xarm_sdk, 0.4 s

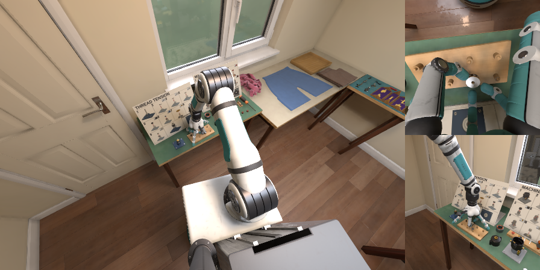R 606 63 28, 0 0 -100, 68 74 0, 32, tips 0 -24 133, 113 -37 129, 14 20 133, -14 20 133, -113 -37 129. Camera 11 170 906, 53 -14 -84, -24 -97 0
arm.set_servo_cartesian([606.1, 62.8, 28.0, 180.0, -0.2, 137.5])
arm.set_gripper_position(174)
arm.move_thumb(0.0, -24.2, 133.1)
arm.move_index(113.1, -36.9, 128.9)
arm.move_middle(14.2, 19.6, 132.9)
arm.move_ring(-14.3, 19.5, 132.6)
arm.move_little(-112.8, -36.8, 128.9)

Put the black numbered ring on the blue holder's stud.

arm.set_servo_cartesian([606.5, 63.3, 14.7, 179.9, -0.1, 137.5])
arm.set_gripper_position(173)
arm.move_thumb(0.0, -23.7, 133.0)
arm.move_index(112.9, -36.5, 129.1)
arm.move_middle(14.0, 19.2, 132.9)
arm.move_ring(-14.0, 18.9, 132.6)
arm.move_little(-112.5, -36.8, 129.0)
